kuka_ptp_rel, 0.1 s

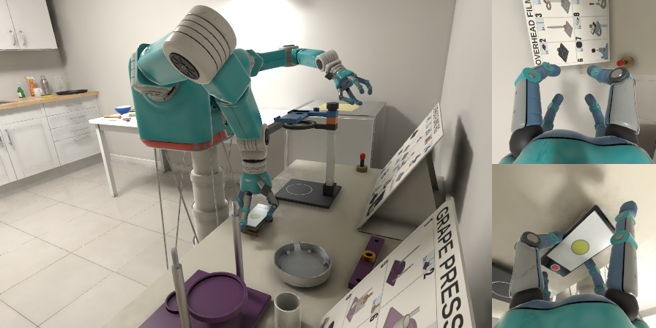R joints 93 58 -126 131 -116 47 105, 304 -253 38, 1 -1 -100, -99 13 -1, 51, tips 0 -31 122, 81 0 120, 0 34 122, -80 0 120. L joints 57 86 -56 121 -106 33 -99, 514 266 273, 65 -48 -59, -76 -49 -43, 56, tips 0 34 123, 35 0 123, 0 -35 123, -35 0 123. Torso joints 455. Base. Camera 579 -917 441, -39 86 -34, 92 39 -6

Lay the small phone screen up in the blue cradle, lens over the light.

R: PTP_REL {A1 1.99, A2 0.89, A3 0.10, A4 0.95, A5 2.29, A6 0.26, A7 -2.94}
R: GRIP(36.0)
L: GRIP(55.8)
